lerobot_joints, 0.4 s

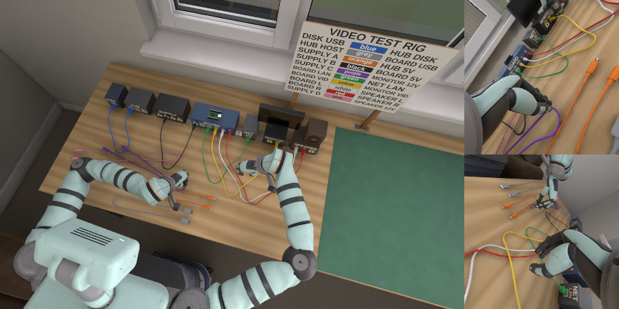R joints 99 79 -75 84 -72 83 85, 599 -263 849, 6 0 -100, -1 100 0, 20, tips 13 23 104, 20 56 105, 6 56 106. L joints 93 33 -62 116 84 -118 117, 509 -38 802, 0 1 -100, -96 27 0, 0, tips 13 -34 105, 20 -38 104, 6 -40 106. Torso joints 90. Base. Camera 289 -303 1792, 36 11 -93, 27 -96 -1
{"right_j1.pos": 99.2, "right_j2.pos": 79.3, "right_j3.pos": -74.7, "right_j4.pos": 84.1, "right_j5.pos": -71.8, "right_j6.pos": 82.5, "right_j7.pos": 85.2, "right_grip.pos": 25, "right_thumb_x.pos": 12.7, "right_thumb_y.pos": 23.4, "right_thumb_z.pos": 104.4, "right_index_x.pos": 19.9, "right_index_y.pos": 56.1, "right_index_z.pos": 105.4, "right_middle_x.pos": 5.6, "right_middle_y.pos": 55.7, "right_middle_z.pos": 105.6, "left_j1.pos": 92.7, "left_j2.pos": 33.3, "left_j3.pos": -61.8, "left_j4.pos": 115.8, "left_j5.pos": 84.2, "left_j6.pos": -118.0, "left_j7.pos": 117.3, "left_grip.pos": 0, "left_thumb_x.pos": 12.8, "left_thumb_y.pos": -33.5, "left_thumb_z.pos": 105.4, "left_index_x.pos": 19.5, "left_index_y.pos": -38.2, "left_index_z.pos": 104.2, "left_middle_x.pos": 6.5, "left_middle_y.pos": -39.8, "left_middle_z.pos": 105.8, "t1.pos": 90.0, "forward.pos": 0.0, "left.pos": 0.0, "turn_left.pos": 0.0}

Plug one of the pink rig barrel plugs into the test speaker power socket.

{"right_j1.pos": 99.1, "right_j2.pos": 79.2, "right_j3.pos": -74.8, "right_j4.pos": 84.0, "right_j5.pos": -71.8, "right_j6.pos": 82.4, "right_j7.pos": 85.2, "right_grip.pos": 25, "right_thumb_x.pos": 12.6, "right_thumb_y.pos": 22.7, "right_thumb_z.pos": 104.3, "right_index_x.pos": 19.8, "right_index_y.pos": 56.3, "right_index_z.pos": 105.3, "right_middle_x.pos": 5.6, "right_middle_y.pos": 56.4, "right_middle_z.pos": 105.4, "left_j1.pos": 93.5, "left_j2.pos": 30.1, "left_j3.pos": -62.0, "left_j4.pos": 113.8, "left_j5.pos": 84.2, "left_j6.pos": -119.3, "left_j7.pos": 118.7, "left_grip.pos": 0, "left_thumb_x.pos": 13.9, "left_thumb_y.pos": -46.5, "left_thumb_z.pos": 101.1, "left_index_x.pos": 18.6, "left_index_y.pos": -36.2, "left_index_z.pos": 103.6, "left_middle_x.pos": 4.9, "left_middle_y.pos": -33.9, "left_middle_z.pos": 102.9, "t1.pos": 90.4, "forward.pos": 0.0, "left.pos": 0.0, "turn_left.pos": 0.0}
